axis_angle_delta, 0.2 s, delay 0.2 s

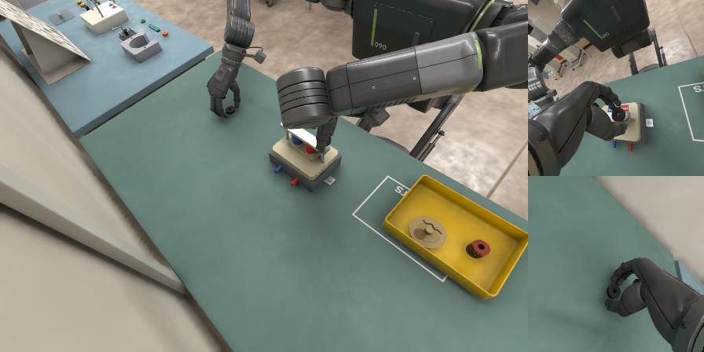R 471 -314 15, 0 0 -100, 100 0 0, 37, tips 15 21 125, 24 73 125, 7 72 125, -10 40 66, -22 39 59. L 471 56 145, 0 1 -100, 90 43 0, 34, tips 16 -22 124, 23 -72 125, 6 -71 125, -10 -40 66, -22 -39 60. Base. Camera 795 287 606, -31 -47 -83, -71 69 -13

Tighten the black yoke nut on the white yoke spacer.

right position: 0.0 0.0 0.0; gripper: 3.7; thumb: 0.0 0.0 0.0; index: 0.0 0.0 0.0; middle: 0.0 0.0 0.0; ring: 0.0 0.0 0.0; little: 0.1 0.1 -0.1
left position: -0.2 0.0 0.1; rotation: 0.00 -0.01 1.00 49.6; gripper: 3.5; thumb: 0.0 0.0 0.0; index: 0.0 0.0 0.0; middle: 0.0 0.0 0.0; ring: 0.0 0.0 0.0; little: 0.1 0.0 -0.1
base: 0.0 0.0 0.0
